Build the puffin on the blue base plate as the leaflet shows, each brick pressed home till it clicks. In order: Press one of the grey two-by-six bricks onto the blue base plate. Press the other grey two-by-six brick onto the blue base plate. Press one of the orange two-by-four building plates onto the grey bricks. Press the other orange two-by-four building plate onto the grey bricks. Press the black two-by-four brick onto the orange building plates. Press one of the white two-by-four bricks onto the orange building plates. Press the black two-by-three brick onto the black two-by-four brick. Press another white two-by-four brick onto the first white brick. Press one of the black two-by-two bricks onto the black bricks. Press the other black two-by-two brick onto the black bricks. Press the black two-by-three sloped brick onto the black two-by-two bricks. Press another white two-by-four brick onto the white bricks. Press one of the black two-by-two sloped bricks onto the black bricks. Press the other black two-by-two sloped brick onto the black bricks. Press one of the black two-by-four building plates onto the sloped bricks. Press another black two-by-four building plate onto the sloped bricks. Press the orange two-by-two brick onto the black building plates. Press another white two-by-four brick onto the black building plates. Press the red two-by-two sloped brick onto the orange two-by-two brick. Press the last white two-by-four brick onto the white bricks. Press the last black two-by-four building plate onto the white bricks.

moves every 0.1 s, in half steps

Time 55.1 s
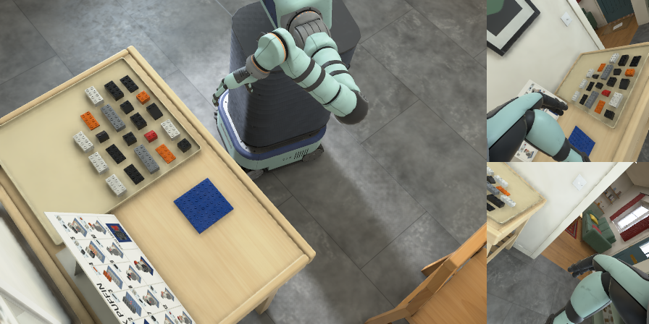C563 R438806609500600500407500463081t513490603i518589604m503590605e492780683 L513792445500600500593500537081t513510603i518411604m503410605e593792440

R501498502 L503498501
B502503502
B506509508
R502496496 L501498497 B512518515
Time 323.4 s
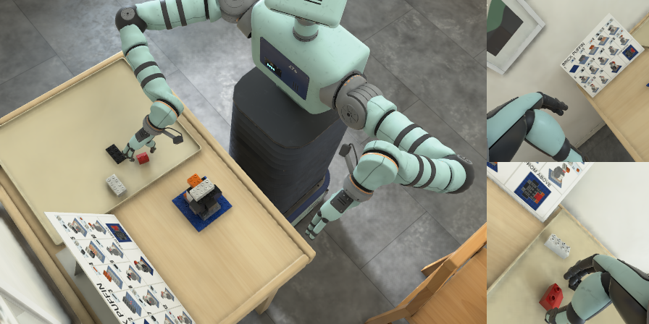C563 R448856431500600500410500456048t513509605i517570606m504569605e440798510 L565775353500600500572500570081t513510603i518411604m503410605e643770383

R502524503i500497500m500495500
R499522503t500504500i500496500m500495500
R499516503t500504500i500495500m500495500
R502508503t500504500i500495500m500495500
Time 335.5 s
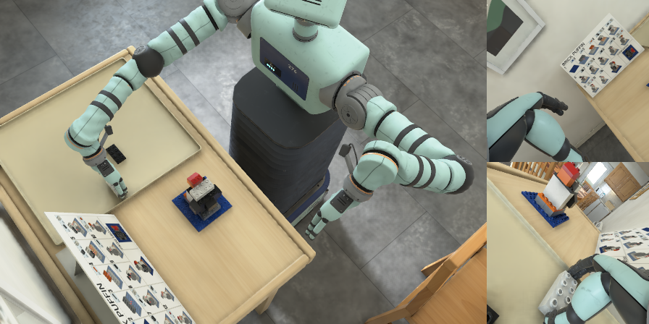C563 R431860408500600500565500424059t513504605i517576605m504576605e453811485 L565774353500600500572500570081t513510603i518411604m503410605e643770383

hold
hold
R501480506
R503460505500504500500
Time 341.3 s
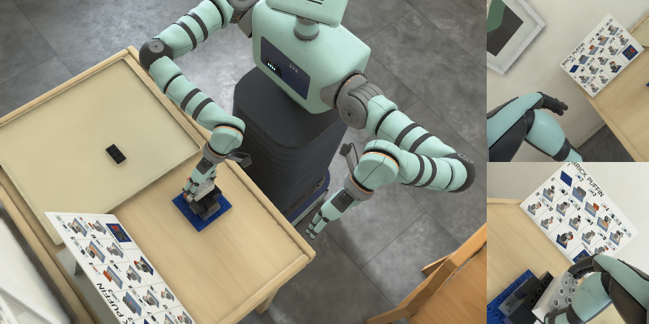C563 R494834397500600499425500434057t513504604i518574605m504574605e461784468 L565775353500600500572500570081t513510603i518411604m503410605e643770383

R500500504
R500496504
hold
hold
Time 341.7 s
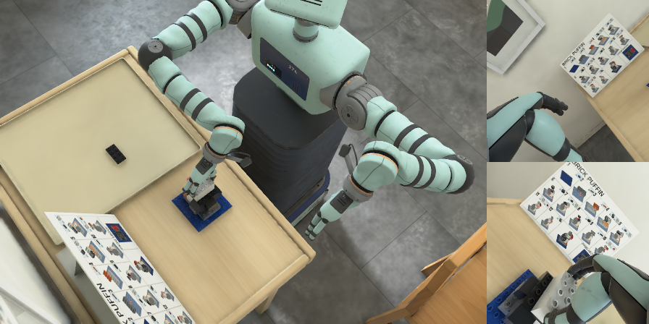C563 R494833397501600500425500434058t513504604i518574605m504574605e461783468 L565775353500600500572500570081t513510603i518411604m503410605e643770383

R502496503t502528496i499483499m500491499
Rt500510500i500494500m500497500
R499494503t500499500i500501500m500501500
Rt500499500i500501500m500501500
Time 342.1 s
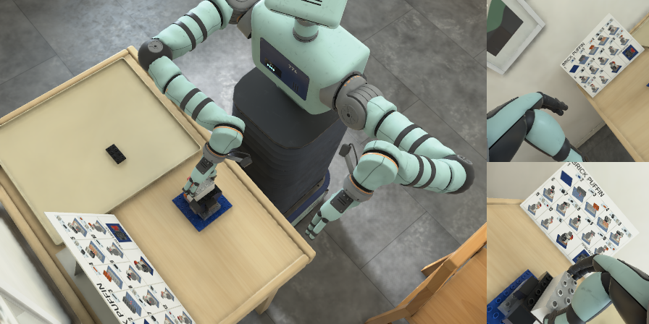C563 R494833397501600500425500434061t513502604i518575605m504576605e461783468 L565774353500600500572500570081t513510603i518411604m503410605e643770383

R500494504t500499500i500502500m500502500
R500492504t500499500i500502500m500502500
R499482503t500495500i500505500m500505500
R501474502t500493500i500508500m500508500
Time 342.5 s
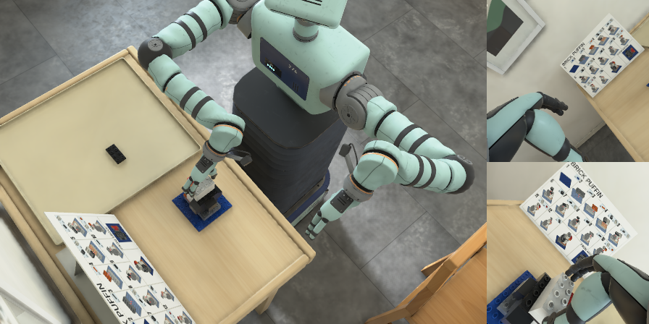C563 R494831397501600500425501434069t512498604i518579605m504579605e461782469 L565774353500600500572500570081t513510603i518411604m503410605e643770383

R501468502i500506500m500506500
R499464503t500498500m500503500
R500470504
R500480504
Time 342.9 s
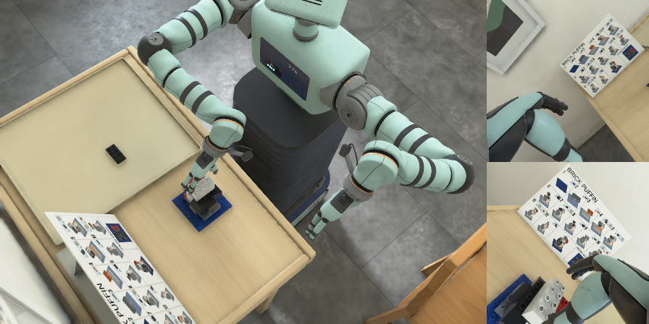C563 R495824397501600500425500434077t512495604i518584605m504584605e461777469 L565774353500600500572500570081t513510603i518411604m503410605e643770383

R499488503
hold
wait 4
Ri499500500m500495500
Rt500498500i497502500m500480495
